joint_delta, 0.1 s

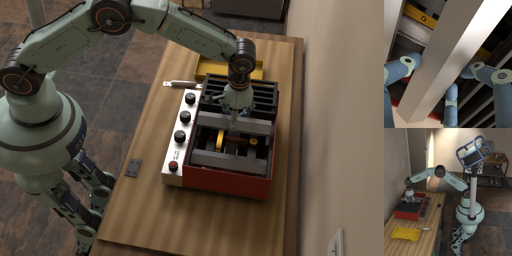R joints -6 42 72 -1 61 -83, 605 68 1000, 0 0 -100, 1 100 0, 46, tips 0 -48 146, 17 15 143, -16 15 143. Torso joints 307. Base. Camera 634 -758 1954, -12 62 -77, 98 20 0

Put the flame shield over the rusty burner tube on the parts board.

R496467530498510560485t500540488i499475493m502472492 B500500500
